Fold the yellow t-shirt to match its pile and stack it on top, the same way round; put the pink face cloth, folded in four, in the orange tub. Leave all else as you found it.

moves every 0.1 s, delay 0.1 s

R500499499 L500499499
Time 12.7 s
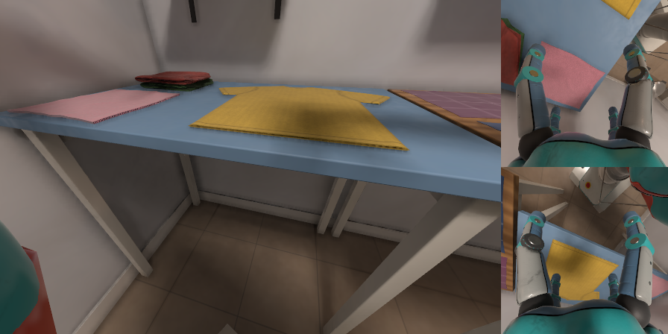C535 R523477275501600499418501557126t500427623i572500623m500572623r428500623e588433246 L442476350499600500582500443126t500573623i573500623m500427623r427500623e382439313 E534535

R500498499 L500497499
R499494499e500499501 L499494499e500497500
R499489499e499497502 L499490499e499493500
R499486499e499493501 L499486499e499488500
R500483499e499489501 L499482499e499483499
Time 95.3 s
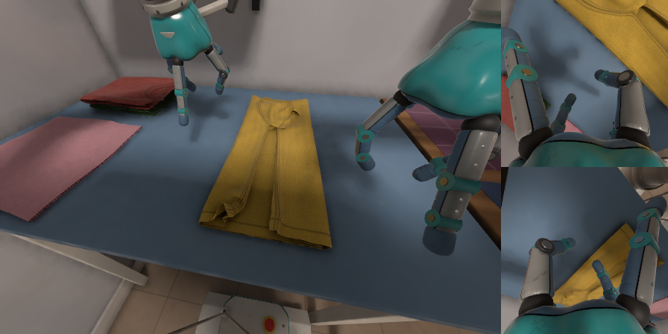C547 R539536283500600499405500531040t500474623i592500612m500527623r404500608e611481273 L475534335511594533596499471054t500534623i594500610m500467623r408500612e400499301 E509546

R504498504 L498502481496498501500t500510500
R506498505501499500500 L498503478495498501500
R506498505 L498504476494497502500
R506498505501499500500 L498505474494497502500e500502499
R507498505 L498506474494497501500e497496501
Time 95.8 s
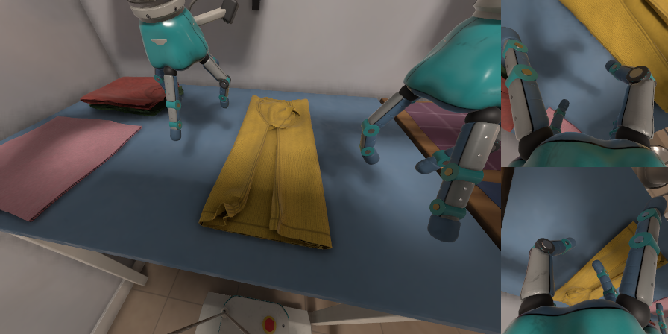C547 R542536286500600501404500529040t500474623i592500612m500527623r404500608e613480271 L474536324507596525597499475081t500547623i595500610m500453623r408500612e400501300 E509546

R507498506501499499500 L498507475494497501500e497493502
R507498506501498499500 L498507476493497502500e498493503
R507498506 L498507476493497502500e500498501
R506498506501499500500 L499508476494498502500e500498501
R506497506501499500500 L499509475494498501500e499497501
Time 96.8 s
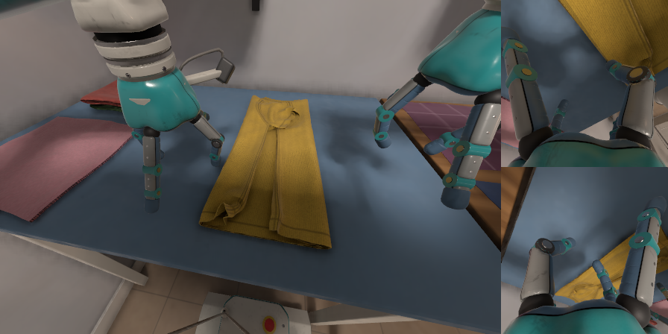C547 R550535294501600504403500525040t500474623i592500612m500527623r404500608e618477268 L471548297501600505598500482081t500547623i595500610m500453623r408500612e399502298 E509546

R507498506501499500500 L500512480496500500500
R507497506501499500500 L502509483497500501500
R507497506501499499500 L505506485
R507498506501499499500 L507503487
R506498506 L508501487
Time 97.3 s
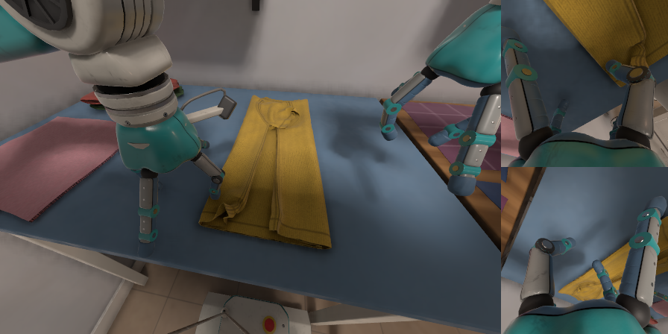C547 R554534297502600505403500523040t500474623i592500612m500527623r404500608e619476266 L472554288500600500598500482081t500547623i595500610m500453623r408500612e401507296 E509546

R506498506501499500500 L510500485e512501504
R507498506501498500500 L511499484e514496508
R507498506 L512499485e515498507
R506498506501499500500 L511499485
R506498506 L511498488
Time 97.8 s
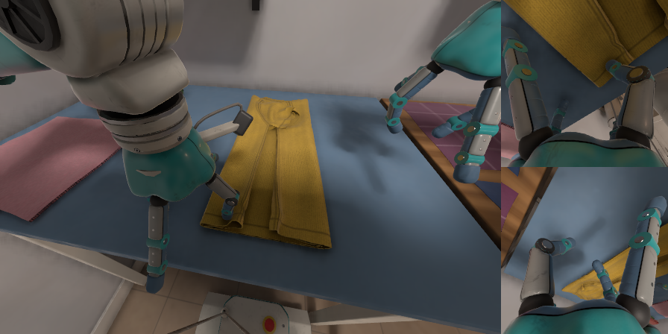C547 R557534301501600506402500521040t500474623i592500612m500527623r404500608e621475265 L478554280500600500598500482081t500547623i595500610m500453623r408500612e409508299 E509546

R507498505501499500500 L511497492e513496506
R507498505501499500500 L509492496e512487510
R506498505501499500500 L508487498e510488509
R504498504 L506485499e508491507
R503498503 L504485500e507487508
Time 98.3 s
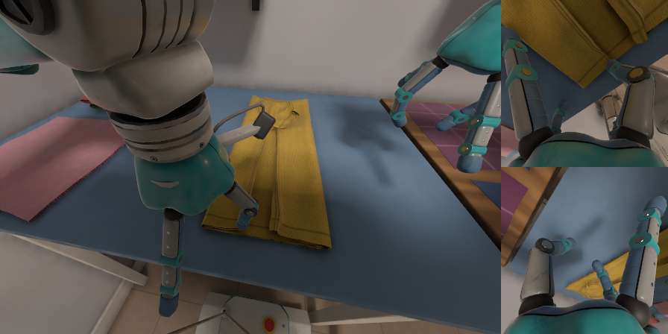C547 R560534304501600508402500519040t500474623i592500612m500527623r404500608e622474264 L483551277500600500598500482081t500547623i595500610m500453623r408500612e415505302 E509546

R503498502501499499500 L503488500e505485508
R502498502 L502491499e504487507
R501499500 L501494499e502493504
Le500498501
hold
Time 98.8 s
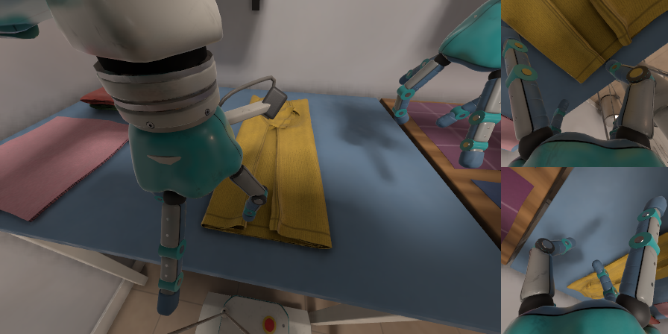C547 R562534305502600509402500518040t500474623i592500612m500527623r404500608e623474263 L484546277500600500598500482081t500547623i595500610m500453623r408500612e418498305 E509546

hold
L504498504
L509496510
L514495516
L516495520
